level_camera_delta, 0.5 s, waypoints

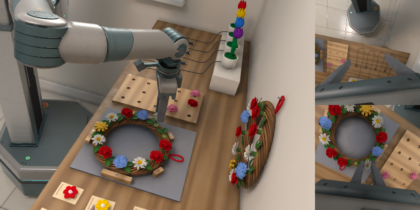R 87 650 709, 0 100 0, -8 0 100, 27. L 3 415 1187, 0 100 0, -8 0 100, 128. Camera 728, 8 65 76, 99 -12 0

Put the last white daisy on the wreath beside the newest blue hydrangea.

R494523499500499500497 L500500500500500500500
